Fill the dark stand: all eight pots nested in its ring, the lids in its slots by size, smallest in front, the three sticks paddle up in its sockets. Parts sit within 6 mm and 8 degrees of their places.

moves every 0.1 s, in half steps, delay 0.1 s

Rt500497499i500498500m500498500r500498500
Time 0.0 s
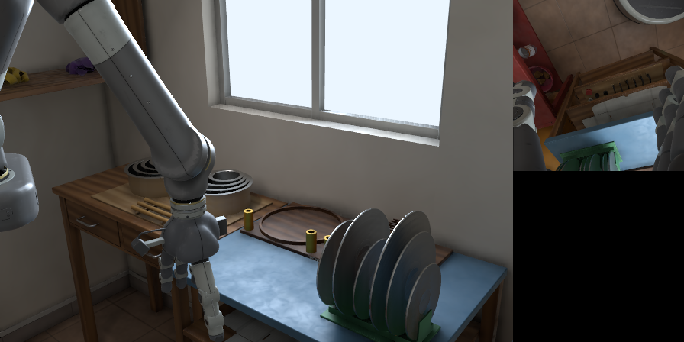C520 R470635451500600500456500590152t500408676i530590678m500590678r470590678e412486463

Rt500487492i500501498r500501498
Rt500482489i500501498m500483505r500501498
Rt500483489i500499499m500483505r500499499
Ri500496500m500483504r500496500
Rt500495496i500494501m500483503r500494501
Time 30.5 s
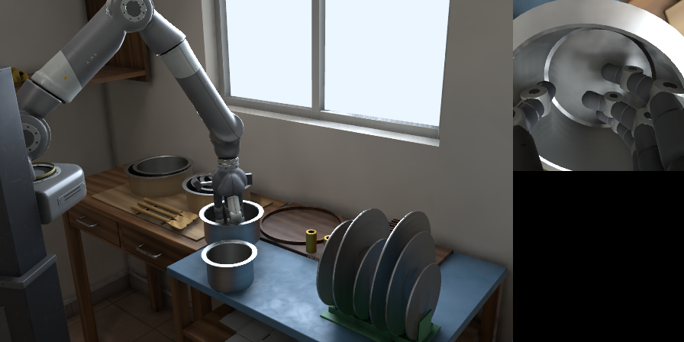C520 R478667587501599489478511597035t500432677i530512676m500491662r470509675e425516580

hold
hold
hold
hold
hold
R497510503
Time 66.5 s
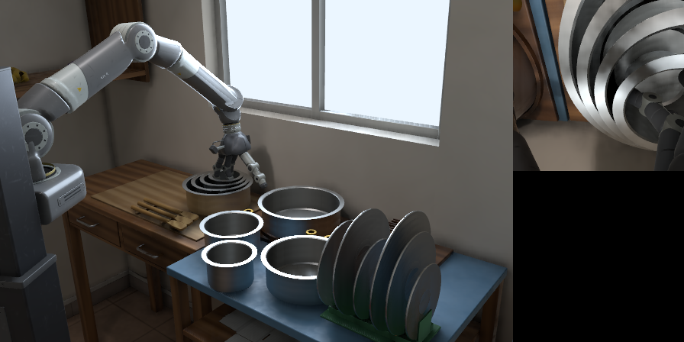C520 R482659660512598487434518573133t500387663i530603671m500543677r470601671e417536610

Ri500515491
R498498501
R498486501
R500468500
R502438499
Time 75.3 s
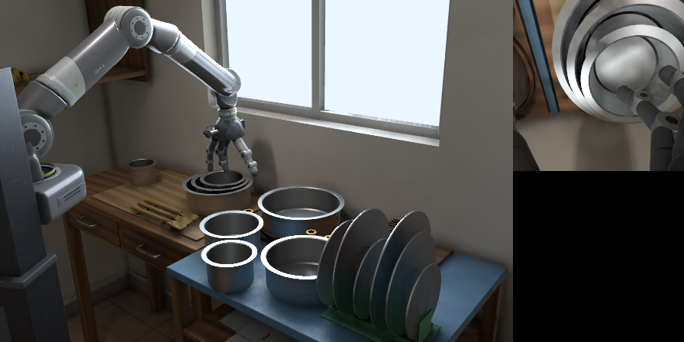C520 R476646663503600497433504574120t500387663i530580678m500530680r470575678e417525602

Rm500489499
Rm500489498
hold
R500510500t500500501
R501522502
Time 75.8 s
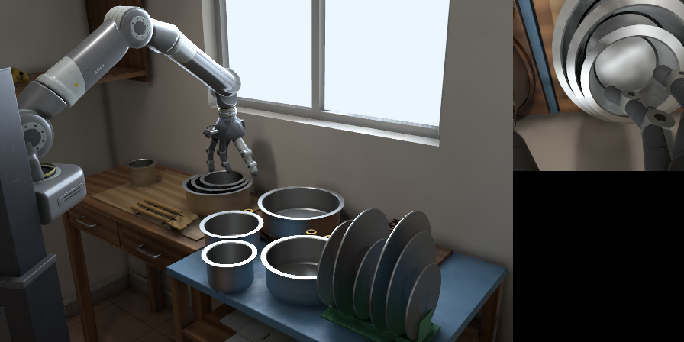C520 R476646663503600497433504574105t500387663i530575678m500516678r470575678e417526602

R501540502t500499499
R498554501t500498498
R498562501
R500560500
R500544500
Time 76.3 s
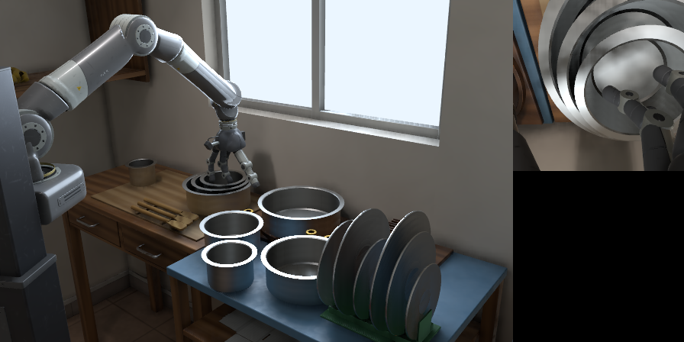C520 R475659663503600496433505574107t500385662i530575678m500515678r470575678e420534606

R500528500
R500512500
hold
hold
Ri500502501m500489496r500501502
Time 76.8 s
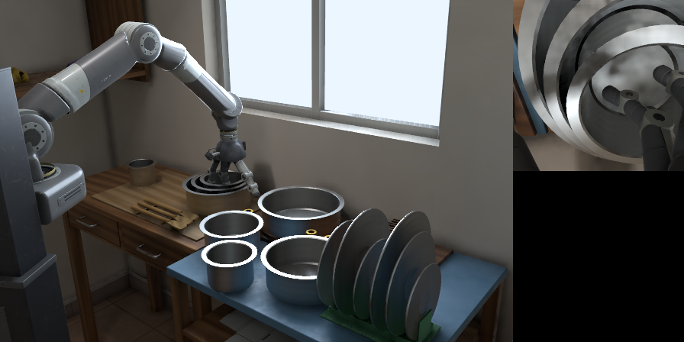C520 R475665663503600497432504574107t500384661i530575678m500515678r470575678e421536606

Ri500507500m500485494r500508499
Ri500516495m500486493r500516495
Ri500516495m500486493r500516495
Ri500516494m500487492r500516494
Ri500515493m500487491r500516493
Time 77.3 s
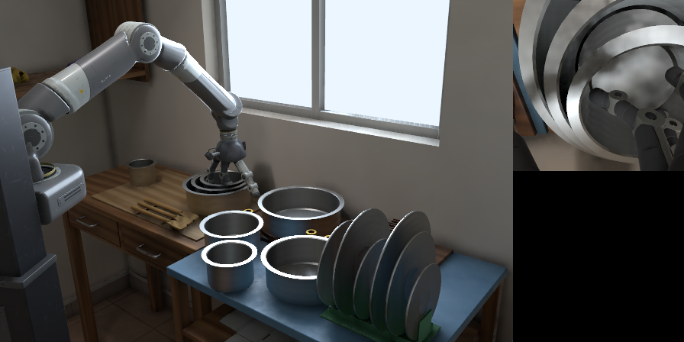C520 R475665663503600497433504574086t500384661i530593674m500494668r470593674e421536606

Ri500513494m500488491r500514493
Rt500500501i500511495m500488491r500515492
Ri500514493m500488491r500515492
Ri500515492r500515492
Rr500515492
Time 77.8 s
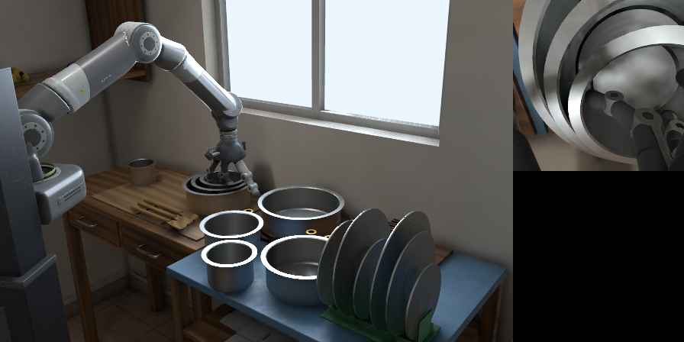C520 R476665663503600496432505574086t500384662i530600671m500493667r470598671e421536607

Rt500499499i500515491r500515491
R500498500
R500486500
R500468500
R500438500
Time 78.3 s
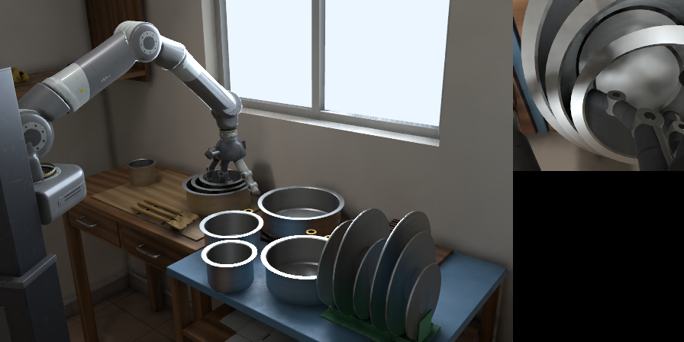C520 R476662663503600496433505574089t500383661i530602669m500496668r470601670e420534606

R497412499
R492398501
R484402503
R465430510501494502500
R444460516498488501500
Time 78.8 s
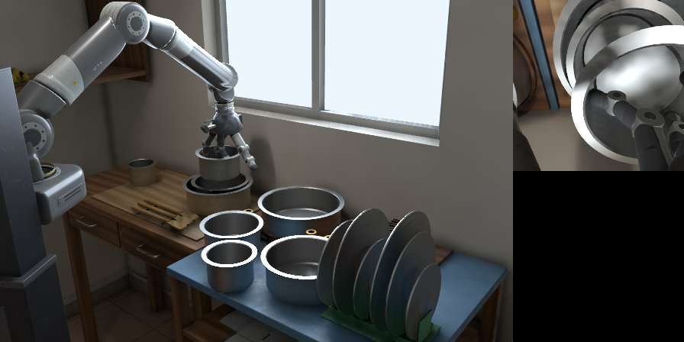C520 R472638664504600497431504572089t500383661i530602669m500496668r470601670e413520601

R421482522498484501500
R402492528500480500500
R395498527500480500500e448470510
R393498527500480500500
R393498527498480501500
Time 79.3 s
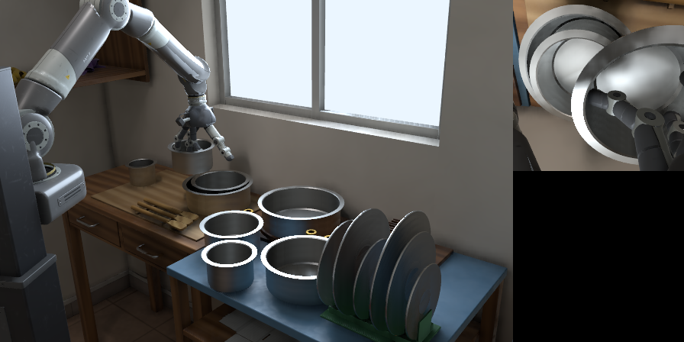C520 R446636671505600497419506559089t500383661i530603669m500496668r470601670e400512602

R393498527499478503500
R394498529501478502500
R394498529500480500500
R393498527500480500500
R393498527501480502500
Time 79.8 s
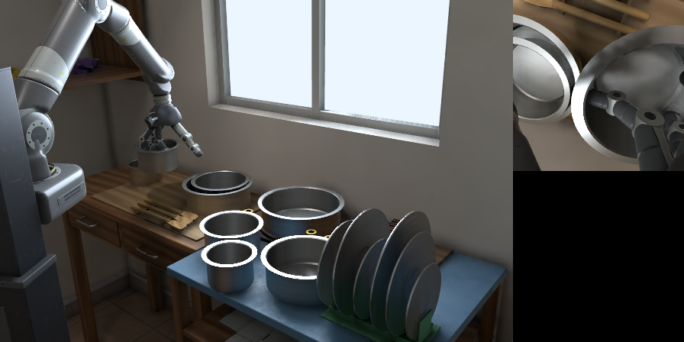C520 R417636678506600497409507541089t500383661i530603669m500496668r470601670e388508605

R395498527501480502500
R399500525498480501500
R412506523498480501500
R430518518501484502500
R455546512501490502500
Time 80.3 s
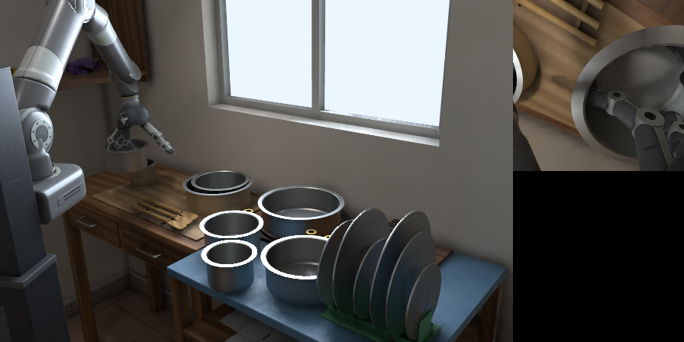C520 R391638685507600498403508524089t500383661i530603669m500496668r470601670e379509609

R472570506
R489582504
R498580501
R501560497
R500538500
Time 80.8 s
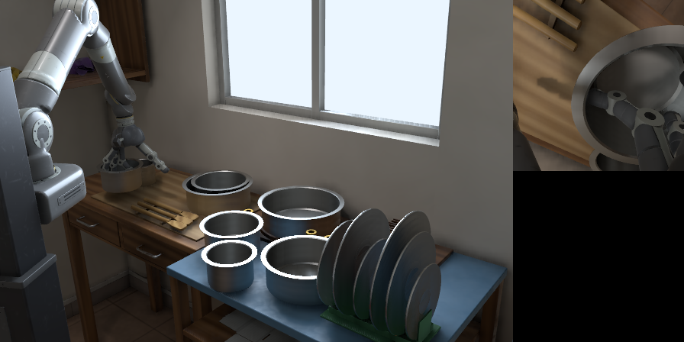C520 R388659686507600497403508523089t500383661i530603669m500496668r470601670e379519618

R500516500
hold
hold
hold
R500510500502500499500
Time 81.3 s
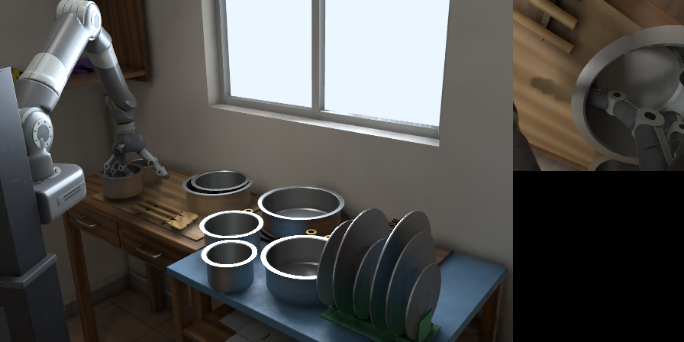C520 R388661686507600498403507523089t500383661i530603669m500496668r470601670e379520619

R500522500501500497500
R499524498
R500518500
R502510499
hold
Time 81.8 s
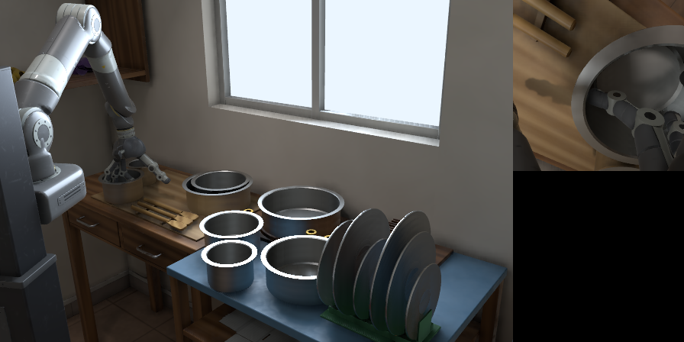C520 R388666686509600498403509523089t500383661i530603669m500496668r470601670e379523622

hold
Rt500499499i500495504m500508505r500495504
Ri500486506m500514507r500484506
Rm500514507r500485506
R500502500499500498500t500499499m500515506
Rm500513504
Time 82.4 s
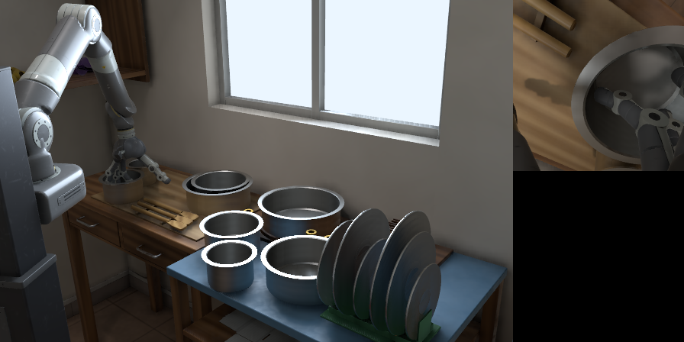C520 R388666686508600498403509523103t500382660i530591675m500508675r470588675e378523622

R498500501500500500500i500499501m500512503
Rt500501501m500508501
Rt500502501
Rt500503502
hold
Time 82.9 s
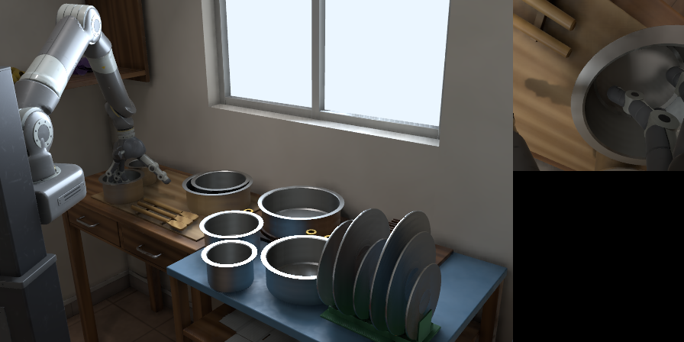C520 R388666686509600498403509523115t500384661i530589676m500522678r470587676e378523622

Rt500502501
hold
R500498500t500520512i500490502m500514500r500490502
R500488500t500535514i500482502r500482502
R499472498t500533512i500483502m500512500r500483502
R499446498t500524505i500486501r500486501
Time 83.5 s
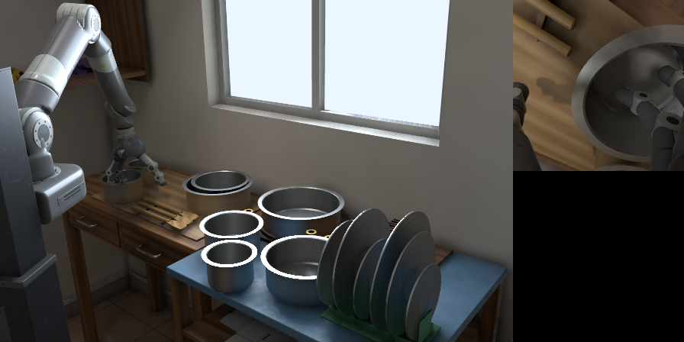C520 R388663686509600498403509523099t500413675i530573678m500535678r470571678e378522620

R502426499t500516501i500487500r500487500
R514426497t500514500i500488500r500488500
R526438495500502500500t500514500i500488500r500488500
R542462492501508502500t500514500i500487500r500488500
R557484486499516503500t500514500i500488500r500488500
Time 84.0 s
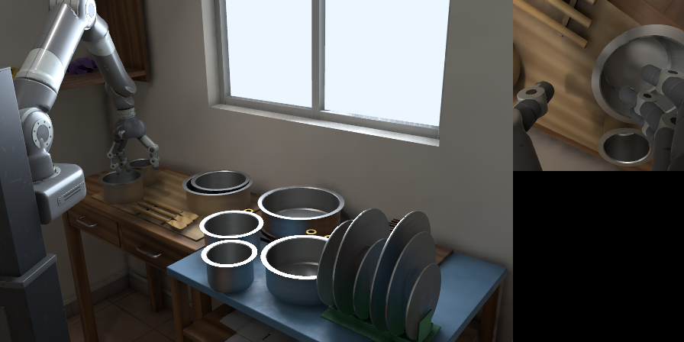C520 R395646684508600498404508527077t500437676i530553678m500537678r470551678e380512612

R579496483501522502500t500513500i500488500r500488500
R593500482501522504500t500512500i500488500r500488500
R598500478501522504500t500511500i500489500r500495500
R600502477501522502500t500512500i500495500r500495500
R600502477503522501500t500512500i500497500
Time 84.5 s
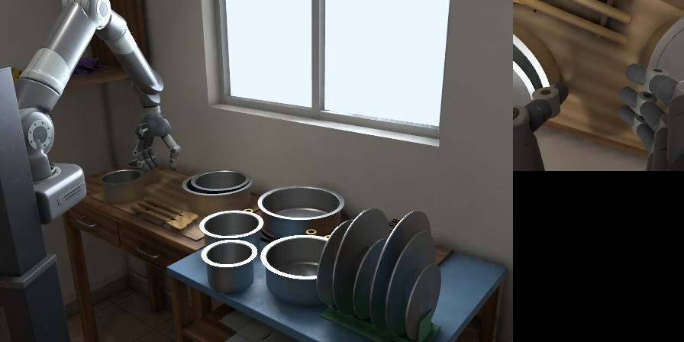C520 R418646679505600498411506545061t500452676i530539678m500537678r470540678e391513609

R600502477503522503500t500505499i500496499m500497499r500495499
R602500477503522503500t500502500i500498500m500500499r500499500
R603500478501522502500t500505499i500498500m500498500r500498500
R601500479501522502500t500513497i500495499m500495499r500495499
R598502478503522503500t500502500i500499500m500500501r500499500
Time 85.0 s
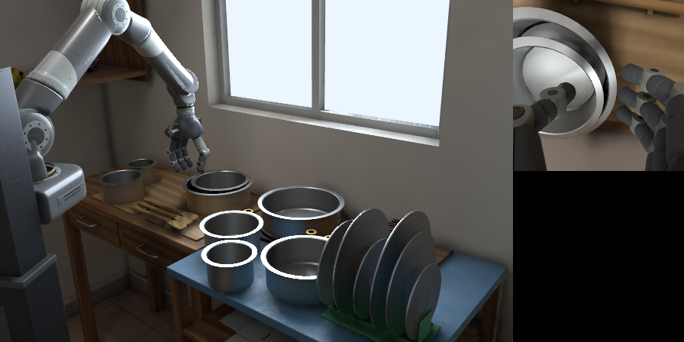C520 R445647673502600498422503563049t500462675i530535678m500535678r470535678e405518606

R592502478503522501500i500502501m500502501r500502501
R583502481503520501500r500503501
R560500489503514501500m500502500
R538500493500508500500i500501500
R516498497
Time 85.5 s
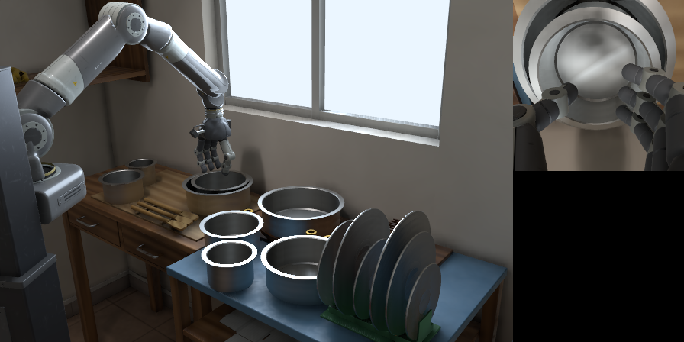C520 R465647669500600500433500574052t500461676i530537678m500536678r470536678e414524603

hold
hold
hold
R500514500
R498532501
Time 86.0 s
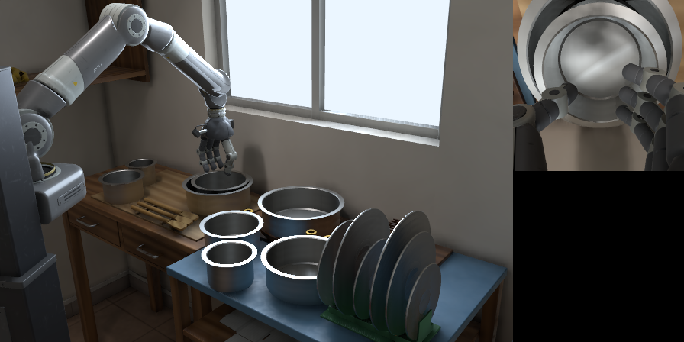C520 R465648669501600500433501574052t500461676i530537678m500537678r470536678e414524604

R498552501501500502500
R500566500
R502574499
R500572500
R497556499
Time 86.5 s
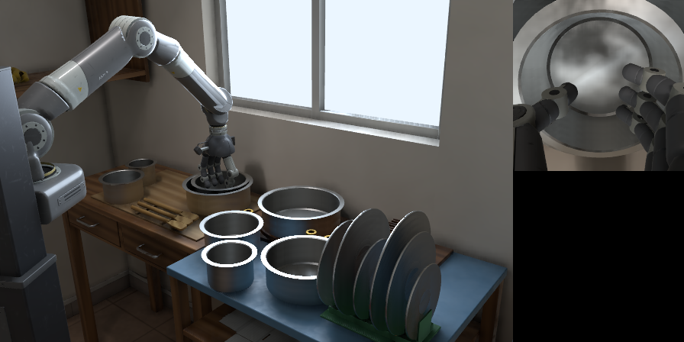C520 R465665669500600500433500574052t500461676i530537678m500537678r470536678e419534608

R497538499
R500518500
hold
hold
hold
hold
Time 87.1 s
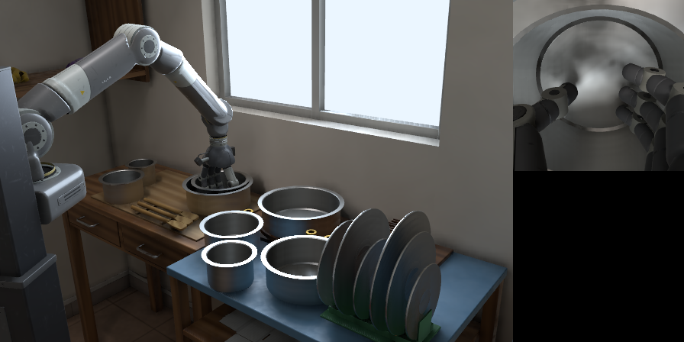C520 R465671669500600500433500574052t500461676i530537678m500537678r470536678e419537609

Rt500486500i500512500m500512500r500512500
Rt500476500i500516501m500516501r500516501
Rt500488502i500516501m500516501r500516501
Rt500487501i500516500m500516500r500516500
Rt500485499i500516499m500516499r500516499
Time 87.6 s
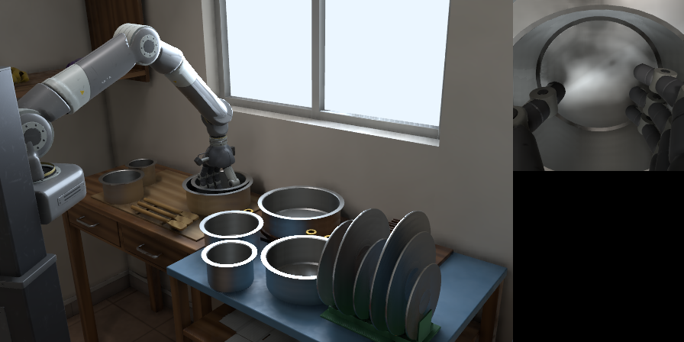C520 R465671669500600500433500574087t500444677i530555679m500555679r470555679e419537609

Rt500485499i500516498m500516498r500516498
Rt500483498i500516498m500514499r500516498
Rt500481496i500516497m500510499r500516497
Rt500477494i500516497m500509499r500516497
Rt500475494i500516497m500512498r500516497
Rm500515496
